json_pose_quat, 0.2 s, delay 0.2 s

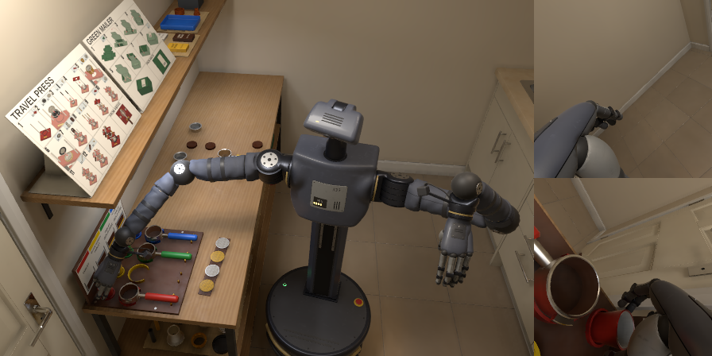R 506 -744 57, 7 -47 -88, 99 16 0, 61, tips 15 9 124, 24 84 125, 6 85 126, -10 41 60, -22 40 55. L 420 351 485, 0 0 -100, -100 0 0, 96, tips 15 12 123, 21 -106 124, 4 -106 125, -13 -107 122, -28 -104 102. Base. Camera 1251 115 1440, -72 -22 -66, -28 96 -1
{"right": {"position": [0.506, -0.744, 0.057], "rotation": [0.184, 0.629, 0.739, -0.158], "gripper": 0.061, "thumb": [0.015, 0.009, 0.124], "index": [0.024, 0.084, 0.125], "middle": [0.006, 0.085, 0.126], "ring": [-0.010, 0.041, 0.060], "little": [-0.022, 0.040, 0.055]}, "left": {"position": [0.420, 0.351, 0.485], "rotation": [0.000, 0.707, -0.707, 0.000], "gripper": 0.096, "thumb": [0.015, 0.012, 0.123], "index": [0.021, -0.106, 0.124], "middle": [0.004, -0.106, 0.125], "ring": [-0.013, -0.107, 0.122], "little": [-0.028, -0.104, 0.102]}, "base": [0.000, 0.000, 0.000]}

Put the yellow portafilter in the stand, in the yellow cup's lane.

{"right": {"position": [0.507, -0.743, 0.060], "index": [0.024, 0.085, 0.125], "ring": [-0.010, 0.040, 0.065], "little": [-0.021, 0.039, 0.059]}}
